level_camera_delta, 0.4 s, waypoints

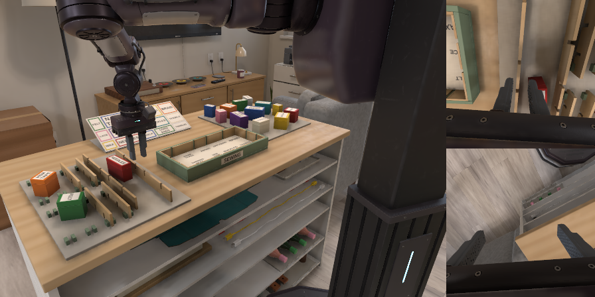R 552 299 1108, 0 100 0, -95 0 -31, 110. L -246 375 794, 0 100 0, -76 0 -65, 22. Base. Camera 467, 0 41 91, 100 0 0

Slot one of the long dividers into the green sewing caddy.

R500500500500500500500 L502544505500499500500 B500500500
